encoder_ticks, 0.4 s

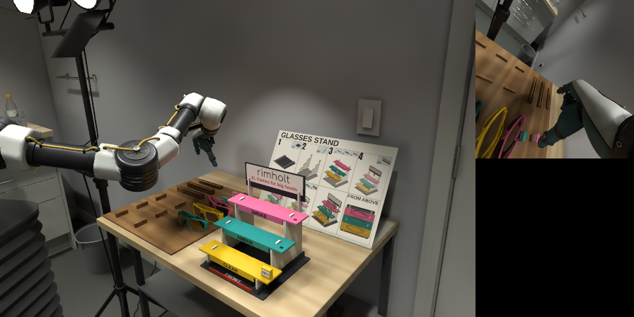R joints 25 75 85 100 -73 -54, 483 -543 203, 24 -7 -97, 69 72 12, 72, tips 15 -12 123, 15 105 124, 6 43 74, -10 40 66, -21 39 60. Torso joints 314. Base. Camera -637 -923 582, 92 22 -31, 21 -98 -5
2330,2903,3020,3182,1219,1433,72,15,-12,123,15,105,124,6,43,74,-10,40,66,-21,39,60,314,0,0,2048

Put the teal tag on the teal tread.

2332,2875,2986,3158,1203,1355,49,15,5,125,15,92,125,6,43,74,-10,40,65,-21,39,60,314,0,0,2048
